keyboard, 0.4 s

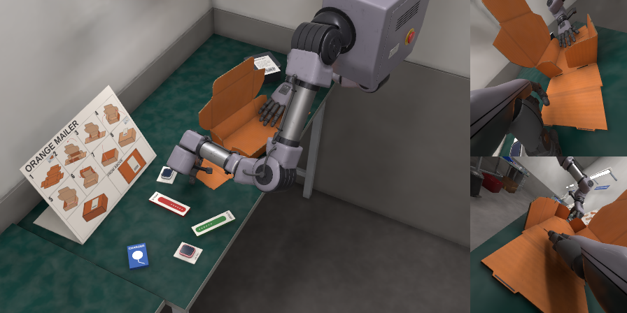R 178 1365 1559, -13 98 -14, -60 -19 -78, 30, tips 55 104 74, 30 143 97, 5 155 100, -20 145 97, -44 122 86. L -134 1311 1228, -2 99 12, -14 11 -98, 29, tips 16 -16 109, 24 -77 110, 5 -44 75, -11 -40 66, -27 -37 60. Base. Camera 2112, 0 71 70, 100 0 0

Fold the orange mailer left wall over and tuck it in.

R> x15 index 0 0 -1 L> d4 f20 w3
